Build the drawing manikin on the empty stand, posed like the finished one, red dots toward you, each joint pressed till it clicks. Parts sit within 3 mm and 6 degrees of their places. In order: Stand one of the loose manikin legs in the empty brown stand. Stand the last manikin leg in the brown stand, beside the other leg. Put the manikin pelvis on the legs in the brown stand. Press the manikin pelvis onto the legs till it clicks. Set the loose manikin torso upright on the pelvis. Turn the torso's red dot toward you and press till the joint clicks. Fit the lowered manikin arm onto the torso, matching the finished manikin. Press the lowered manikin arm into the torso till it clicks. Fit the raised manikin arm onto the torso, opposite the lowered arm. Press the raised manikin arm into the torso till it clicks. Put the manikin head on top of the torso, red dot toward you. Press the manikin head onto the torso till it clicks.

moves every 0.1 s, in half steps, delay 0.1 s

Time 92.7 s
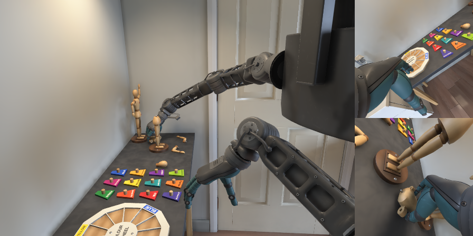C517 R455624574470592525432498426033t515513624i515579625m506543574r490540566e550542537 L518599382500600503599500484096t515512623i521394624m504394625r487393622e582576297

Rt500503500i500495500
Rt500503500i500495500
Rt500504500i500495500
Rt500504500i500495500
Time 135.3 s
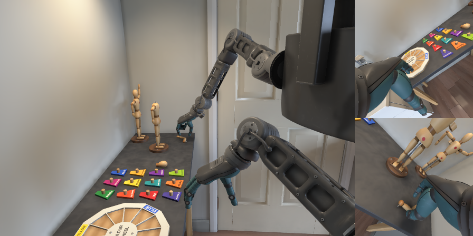C517 R504618567497597522402493517023t515520624i515573625m507543574r490540566e573496541 L518599382500600503599500484096t515512623i521394624m504394625r487393622e582576297

Rt500504500i500495500
hold
Rt500503500i500497500
Rt500503499i500496499
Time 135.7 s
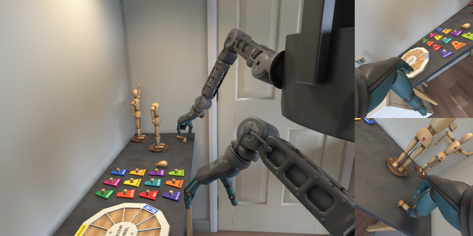C517 R504618567496597522402493517015t515525624i515568625m507543574r490540566e573496541 L518599382500600503599500484096t515512623i521394624m504394625r487393622e582576297

Rt500502500i500499500
R500502500t500503499i500496499
R499512503t500506499i501493499m500500497r500500497
R498524505t500501500i500499500m499500500r500499500
R498530507503498501500t500498501i500503501r500500501
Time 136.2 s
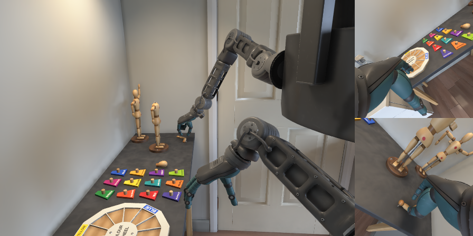C517 R504619568497597522402493517007t515530623i516562624m507543573r490540565e573498542 L518599382500600503599500484096t515512623i521394624m504394625r487393622e582576297

R498530507i499505501
R500530506
R498528505
R501524502
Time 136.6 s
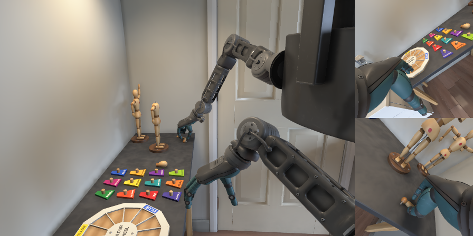C517 R503625569496597523402492516012t515527624i515566625m506543574r490540566e571504543 L518599382500600503599500484096t515512623i521394624m504394625r487393622e582576297

R502518499
hold
hold
hold
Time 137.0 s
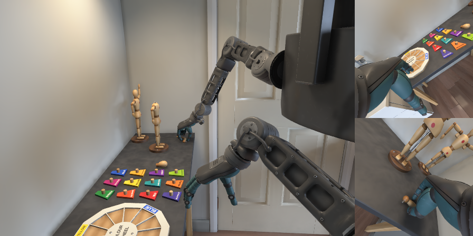C517 R503627569496597523402492516012t515527624i515566625m506543574r490540566e571504544 L517599382500600503599500484096t515512623i521394624m504394625r487393622e582576297

R503512497t499504500i500495500
Rt500504500
Ri500495500
Rt501504500i501494500
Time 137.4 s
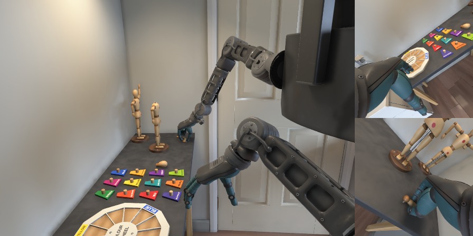C517 R503627569497597523402493516009t515529624i515562626m506543574r490540566e571504543 L518599382500600503599500484096t515512623i521394624m504394625r487393622e582576297

Ri501495500
Rt500504500i500494500
Rt500499500i500494500
Rt500503499i500496498r500500499
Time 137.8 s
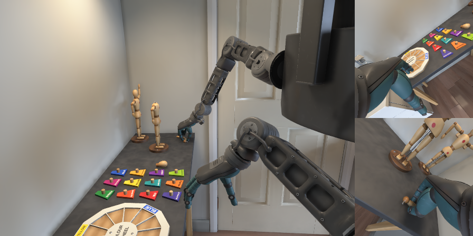C517 R503627569497597523402493516006t515528624i516557626m506543574r490540566e571504543 L517599382500600503599500484096t515512623i521394624m504394625r487393622e582576297

Rt501507498i501494497m501500497r500500497
hold
Rt501509499m500500497r500500497
Ri501495499m500500497r500500497
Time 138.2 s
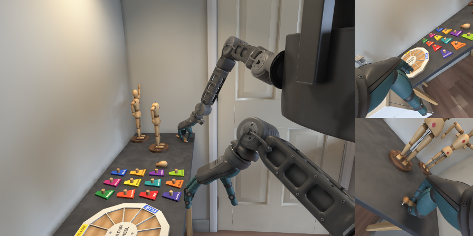C517 R503627569497597523402493516006t515529624i516555625m507543571r490540563e571504543 L518599382500600503599500484096t515512623i521394624m504394625r487393622e582576297

Rm500500497
Rm500500497r500500497
hold
Rm500500497r500501498
R500506500
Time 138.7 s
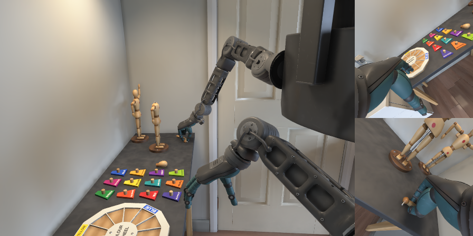C517 R503627569497597523402493516005t515529624i516555626m506544568r490541560e571504543 L517599382500600503599500484096t515512623i521394624m504394625r487393622e582576297

R501498502
R499488503
R499478503
R499466503t501506499i500496499m500501500
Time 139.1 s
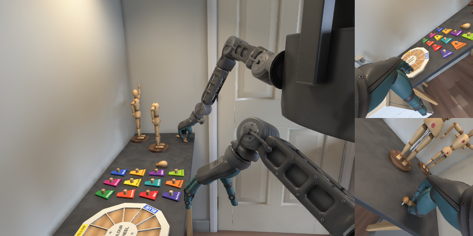C517 R503625569496597523402492516005t515530624i516556626m506544566r490541559e572503543 L518599381500600503599500484096t515512623i521394624m504394625r487393622e582576297

R500462500t501505499m500501501
R500474500m500500502r500500501
Ri501495498
hold
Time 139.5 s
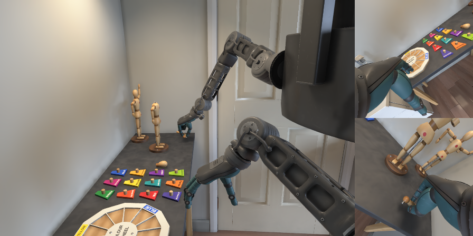C517 R503620569496597523402492516005t515530625i516557626m506544567r490541559e574499542 L518599382500600503599500484096t515512623i521394624m504394625r487393622e582576297

hold
R504478505502498506500e514486497
R511458511504496511500
R517448517508496522500
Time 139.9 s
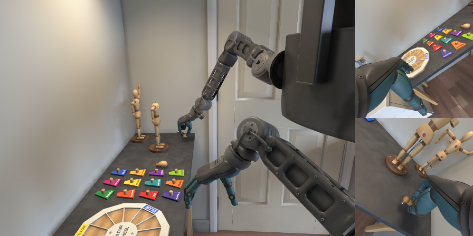C517 R504617570493597524402489515005t515530625i516556626m506544568r490541560e577496542 L517599381500600503599500484096t515512623i521394624m504394625r487393622e582576297

R518450519512496532500
R513448517513494536500
R503444514512494538500
R495440508512494538500
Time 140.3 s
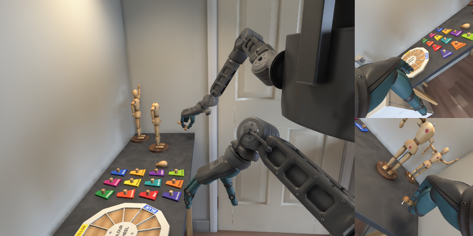C517 R506606574472591532406468510005t515530625i516556626m506544568r490541560e592497542 L518599382500600503599500484096t515512623i521394624m504394625r487393622e582576297

R488438502512494538500
R482438498512494538500
R477440496514494537500
R474442495514494537500
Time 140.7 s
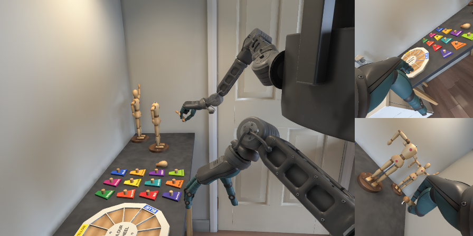C517 R503593574448577538418443502005t515530625i516556626m506544568r490541560e599498541 L518599382500600503599500484096t515512623i521394624m504394625r487393622e582576297

R471442492512494538500
R466442489512494538500
R463444486512496538500
R460448485514496537500
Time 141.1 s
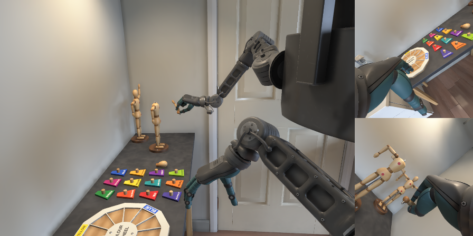C517 R496580573429556542436424493005t515530625i516556626m506544568r490541560e600503542 L518599382500600503599500484096t515512623i521394624m504394625r487393622e582576297

R459450483514494537500
R456452480514494537500t499505499r500500501
R454454479512494538500
R451460478512496538500
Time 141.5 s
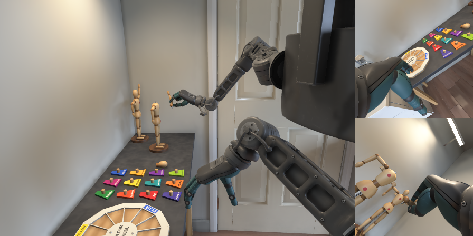C517 R488569569416531543458411483005t515530625i516556626m506544568r490541560e595510545 L518599382500600503599500484096t515512623i521394624m504394625r487393622e582576297

R450464474514494537500
R448470470514494537500
R449478472513496536500
R457496476509496529500
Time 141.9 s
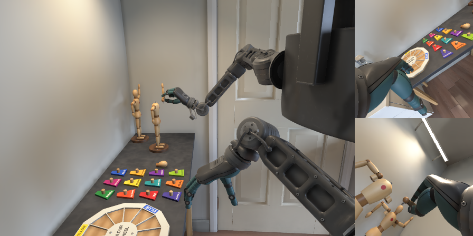C517 R477561564409504542483405472005t514530625i516556626m506544568r490541561e583518546 L518599382500600503599500484096t515512623i521394624m504394625r487393622e582576297

R470514482506498517500
R486516490503500507500
hold
hold
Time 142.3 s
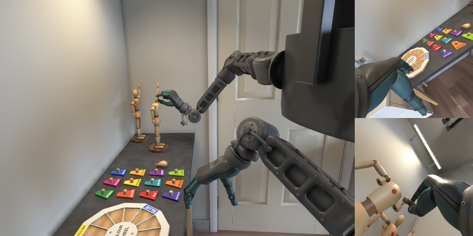C517 R472562561409492541494405468005t514530625i516556626m506544568r490541561e575522546 L518599382500600503599500484096t515512623i521394624m504394625r487393622e582576297

hold
R499504498493500492500
R499506496486502486500
R500506496489502489500t501506498i500496499
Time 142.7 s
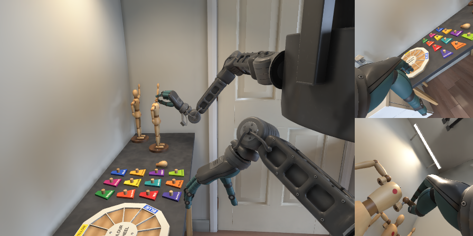C517 R472562561409496541491405471005t514530625i516556626m506544568r490541561e577521546 L517599382500600503599500484096t515512623i521394624m504394625r487393622e582576297

hold
hold
hold
R501500502503500501500
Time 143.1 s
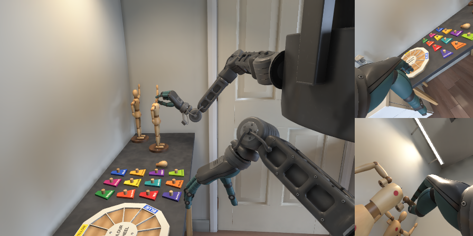C517 R472563560409500542488404475005t515530624i516557626m506544568r490541561e578521546 L518599382500600503599500484096t515512623i521394624m504394625r487393622e582576297

R501502502506502504500
R500504500
R499506498
R500504500
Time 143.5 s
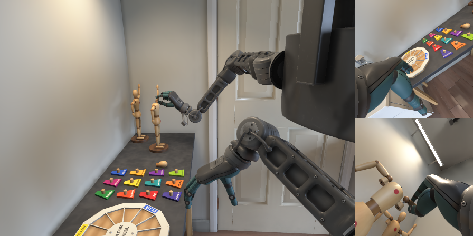C517 R472564560410498543489405472005t515530624i516557626m506544568r490541561e576521546 L518599382500600503599500484096t515512623i521394624m504394625r487393622e582576297

R500504500
hold
hold
hold
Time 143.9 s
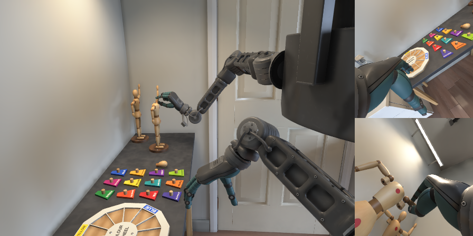C517 R472564560410498543489405472005t515530624i516557626m506544568r490541561e575522546 L518599382500600503599500484096t515512623i521394624m504394625r487393622e582576297

R501502502501498502500
R501506502503496503500
R500508500503498503500
R500508500
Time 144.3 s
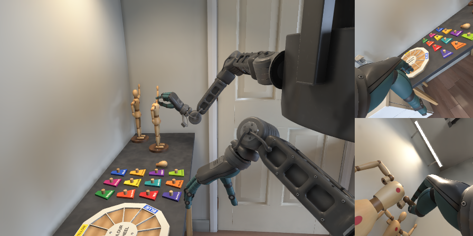C517 R472565560409496541491405470005t515531624i516557626m506544568r490541561e574522546 L518599382500600503599500484096t515512623i521394624m504394625r487393622e582576297

hold
R500504500
hold
hold
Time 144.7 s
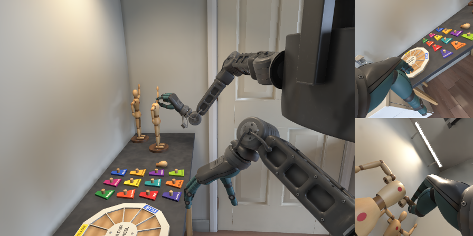C517 R472566560409495542491405470005t515531624i516557626m506544568r490541561e573523546 L518599382500600503599500484096t515512623i521394624m504394625r487393622e582576297

Rt500504499i501494498
hold
Rt500503500i501496499
Rt500501500i500499500
Rt500499500i500501500
Rt500497500i499503500
Rt500495500i499505500
Rt500485500i499520499m500500502r500499502
Rt500490500i499516499m500501503r500499504
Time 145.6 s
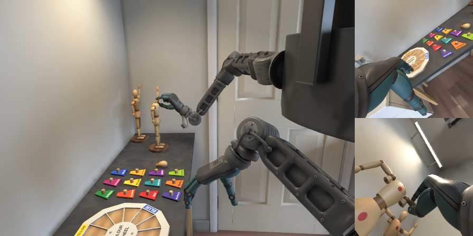C517 R472566560409495542491405470011t514527624i515562626m506544568r490541561e573523546 L518599382500600503599500484096t515512623i521394624m504394625r487393622e582576297

Ri500511499m500501503r500499504
Rm500500504r500500503
Rm500499504
R500502500498500501500t501500500r500500501
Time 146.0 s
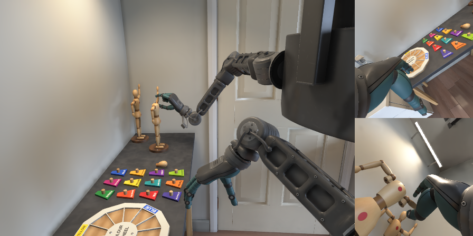C517 R472566560409495542491405470027t514518624i515576625m507544572r490540565e573523546 L518599382500600503599500484096t515512623i521394624m504394625r487393622e582576297

R498508494489500504500
R498512488479500506500
R496514482471498509500
R497514482471498509500
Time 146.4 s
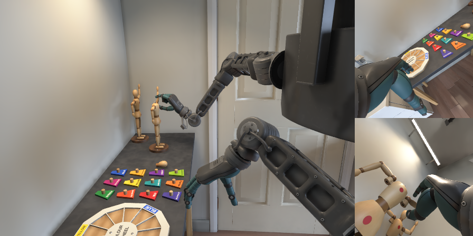C517 R472568559409497542494402480027t515518624i515576625m506543574r490540566e570524545 L518599382500600503599500484096t515512623i521394624m504394625r487393622e582576297

R496510482472500511500
R496506484473500508500
R498504488481500505500
R500502496493500503500
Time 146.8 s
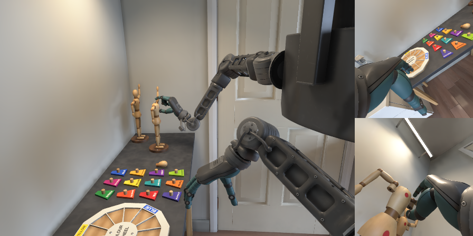C517 R471570555409499541501400499027t515518624i515576625m506543574r490540566e567525545 L517599382500600503599500484096t515512623i521394624m504394625r487393622e582576297

hold
hold
Rt500505500i500495500
hold
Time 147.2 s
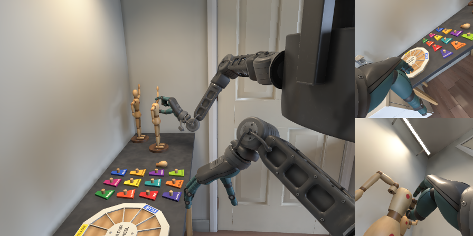C517 R471570555409498541502400501027t515518624i515576625m506543574r490540566e566526545 L518599382500600503599500484096t515512623i521394624m504394625r487393622e582576297

hold
Rt500504500i500495500
hold
Rt500503500i500496500
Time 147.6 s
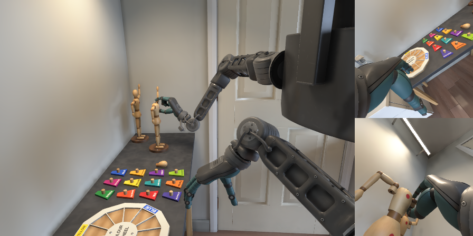C517 R471570555409498541502400500018t515523624i515570625m507543574r490540566e566526545 L518599382500600503599500484096t515512623i521394624m504394625r487393622e582576297

Rt500504500i500495500
Rt500499500
Ri500495500
Rt500511497i501490497m500500499r500500499
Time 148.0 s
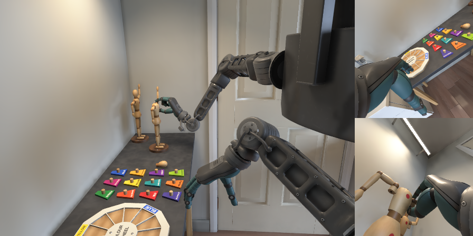C517 R471570555409498541502400500016t515524624i515565626m507543574r490540566e566526545 L518599382500600503599500484096t515512623i521394624m504394625r487393622e582576297

Rt502528491i504475490m500500497r500500497
Rt505542481i508462479
Rt506545477i509459475m500500497r500500497
Rt506545477i509459475m500500497r500500497
Rt506544478m500500497
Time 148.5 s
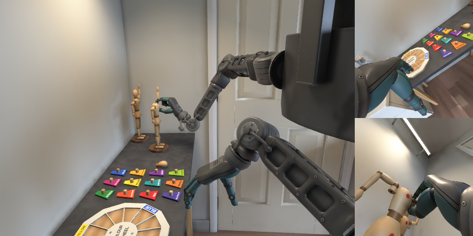C517 R471570555409499541502400500010t515528623i515563625m507544571r490540562e566526545 L518599382500600503599500484096t515512623i521394624m504394625r487393622e582576297

Rm500500497r500500497
Rm500500497r500501497
hold
Rm500500497r500501498
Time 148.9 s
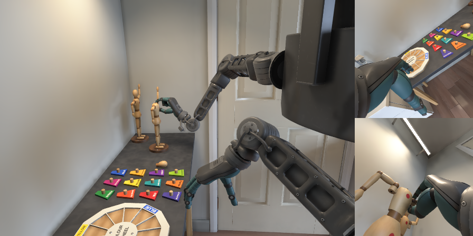C517 R471570555409499541502400500010t515528624i515563625m507544567r490541558e566526545 L518599382500600503599500484096t515512623i521394624m504394625r487393622e582576297

hold
Rm500500497r500501498
Rt504534486i506467484r500501499
Rt501513497i502488497m500500501r500500501
Rt500499500i500501500r500499501
Rt500497500i500503500
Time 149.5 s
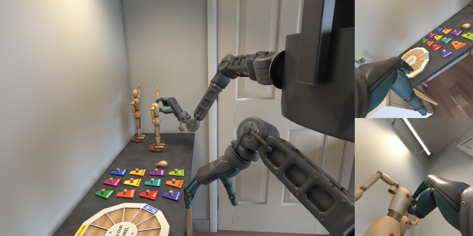C517 R471570555409498541502400500012t515526624i516564625m507544565r490542557e566526545 L518599382500600503599500484096t515512623i521394624m504394625r487393622e582576297

Rt500496500i500505500
Rt500492500i499510500m500501503r500499504
Rt500492500i499508500m500500506r500499506
Rt500496500m499500506
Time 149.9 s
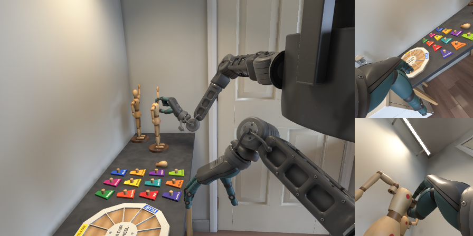C517 R471570555409498541502400500025t515519624i515573625m507544568r490540561e566526545 L518599382500600503599500484096t515512623i521394624m504394625r487393622e582576297

Rt500500501m499500505r500500505
Rt500502500m500500504
Rm500500502
Rm500500502
hold
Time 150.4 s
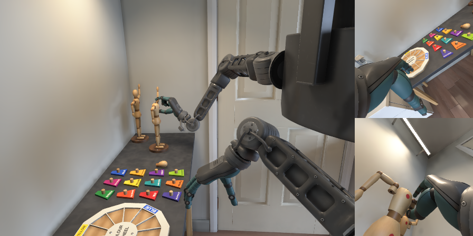C517 R471570555409498541502400500025t515519624i515575625m506544574r490540566e566526545 L518599382500600503599500484096t515512623i521394624m504394625r487393622e582576297

R504500499t500498500i500502500
R519504488
R538508475499500498500t500498500
R546518459496498491500e534494504
R545524449494494483500
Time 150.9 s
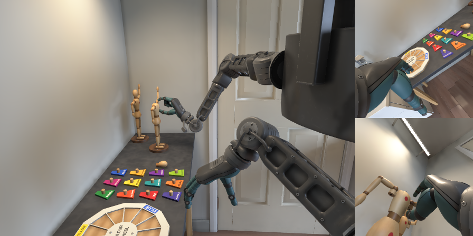C517 R477572550409501541499400501027t515518624i515576625m506544575r490540566e570525545 L518599382500600503599500484096t515512623i521394624m504394625r487393622e582576297

R534526442493490475500
R522524445495486470500
R510522447498482467500
R505522451500480466500
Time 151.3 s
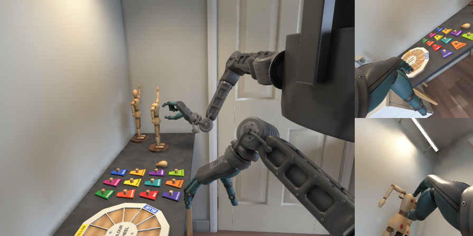C517 R482578539408521533479402504028t515517624i515576625m506544575r490540566e578521546 L518599382500600503599500484096t515512623i521394624m504394625r487393622e582576297

R501522451502478467500
R498522449502480467500
R497522446496484467500
R493524441486492469500
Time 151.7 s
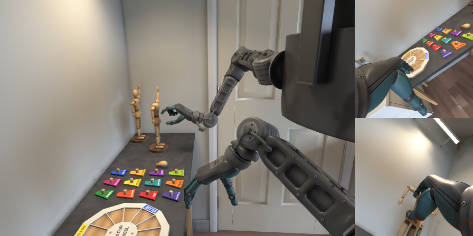C517 R481583528412543520456410500028t515517624i515576625m506544575r490540566e583516546 L518599382500600503599500484096t515512623i521394624m504394625r487393622e582576297

R493526441479502472500
R491526442473510478500
R492524450470516488500
R494524455470520494500
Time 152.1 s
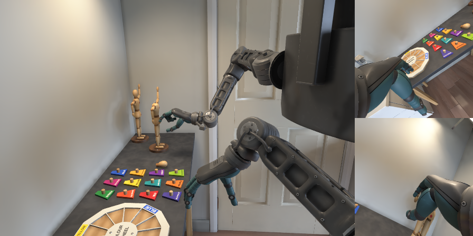C517 R480589516421559515444419519028t515517624i515576625m506544575r490540566e579518546 L518599382500600503599500484096t515512623i521394624m504394625r487393622e582576297

R496522461470524499500
R497520465468524501500
R499520468470524501500
R498520471470524501500
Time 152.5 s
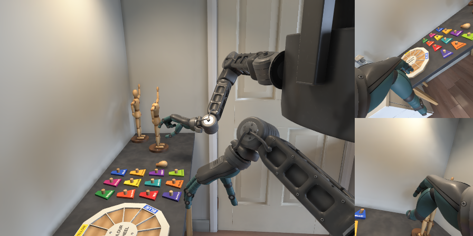C517 R479594509423562515449426545028t515517624i515576625m506544575r490540566e568524545 L518599382500600503599500484096t515512623i521394624m504394625r487393622e582576297

R498520473470524499500
R499518475470526499500
R500518477470526499500
R502520478470526499500
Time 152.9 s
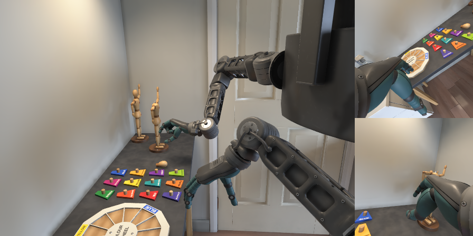C517 R479598503426565514459439568028t515517624i515576625m506544575r490540566e557528542 L518599382500600503599500484096t515512623i521394624m504394625r487393622e582576297

R503520480470524499500
R503520480471524498500
R503522480471526496500
R504522481471526496500
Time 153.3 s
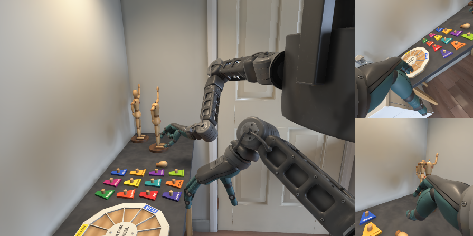C517 R480603499429569513472455585028t515517624i515576625m506544575r490540566e549531538 L518599382500600503599500484096t515512623i521394624m504394625r487393622e582576297

R503516486478520498500
R503512492484514497500
R503510492489510498500
R503512492489508498500
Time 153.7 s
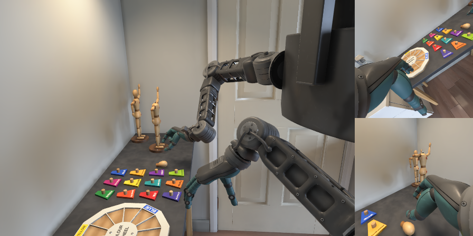C517 R481606496431571512482467593028t515517624i515576625m506544575r490540566e545533536 L518599382500600503599500484096t515512623i521394624m504394625r487393622e582576297

R505512492489510498500
R506512493489510498500
R504510494489510498500e520534503
R505510496489512500500e526538505
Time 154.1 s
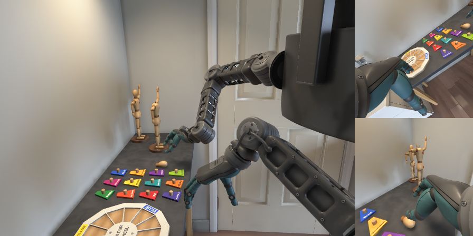C517 R482608495432573510487475596028t515517624i515576625m506544575r490540566e548539537 L518599382500600503599500484096t515512623i521394624m504394625r487393622e582576297

R506512498489512500500e524538502
R506512498489512500500e519532499
R506518493485516499500e525544499
R512528491478522498500e536564493
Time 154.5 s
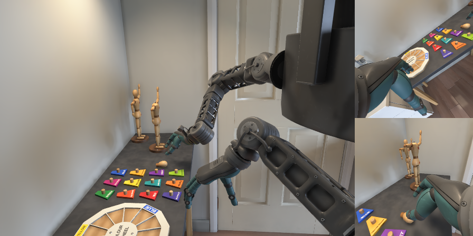C517 R483611493434574510496483599028t515517624i515576625m506544575r490540566e553547536 L517599382500600503599500484096t515512623i521394624m504394625r487393622e582576297

R514538492476526498500e544576487
R511542496478524500500e545572483
R506534500485518501500e533552485
R504518500492508501500e519524493
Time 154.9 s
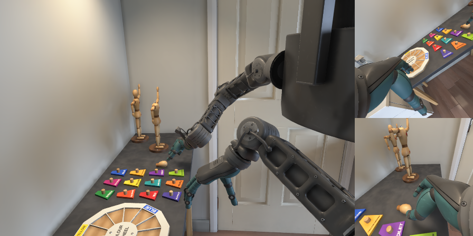C517 R485619492436576509511498599028t515517624i515576625m506544575r490540566e561561533 L518599382500600503599500484096t515512623i521394624m504394625r487393622e582576297

hold
hold
R497500499
R491508499e506516493
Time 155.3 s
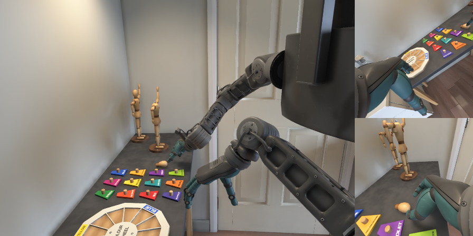C517 R485619492436576508512500599028t515517624i515576625m506544575r490540566e562561533 L518599382500600503599500484096t515512623i521394624m504394625r487393622e582576297

R484518502502500499500e514532486
R482524503e518540480
R480524503e519540478
R480524503e519540478
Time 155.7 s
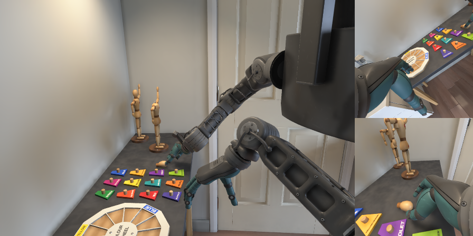C517 R482623492436576509512499599028t515517624i515576625m506544575r490540566e565569530 L518599382500600503599500484096t515512623i521394624m504394625r487393622e582576297

R482522503e518536478
R489514500e511524485
hold
hold
